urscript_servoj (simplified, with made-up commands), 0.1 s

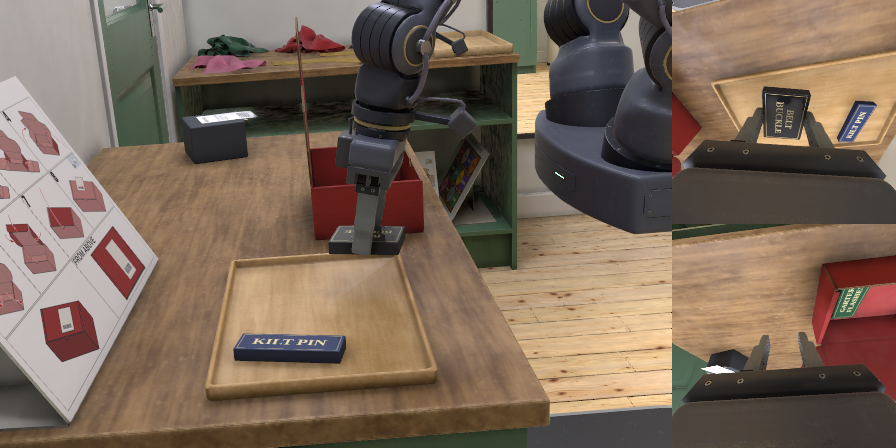R joints -14 15 -9 133 99 -19 -104, 425 -200 136, 50 -1 -87, 1 100 0, 41. L joints -14 37 -45 101 22 36 -53, 484 338 81, 17 -5 -98, 25 97 0, 57. Torso joints 489. Base. Camera 539 1277 407, -2 -95 -31, -100 4 -6
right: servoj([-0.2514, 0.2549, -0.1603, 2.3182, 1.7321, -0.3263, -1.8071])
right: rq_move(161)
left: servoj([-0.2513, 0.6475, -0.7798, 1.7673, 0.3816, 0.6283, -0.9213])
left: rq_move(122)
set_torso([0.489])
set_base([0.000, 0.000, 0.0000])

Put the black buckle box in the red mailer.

right: servoj([-0.2511, 0.2547, -0.1607, 2.3184, 1.7311, -0.3253, -1.8067])
left: servoj([-0.4537, 0.6149, -0.8609, 1.8738, 0.3520, 0.6034, -0.7340])
left: rq_move(136)
set_base([0.000, 0.000, 0.0003])
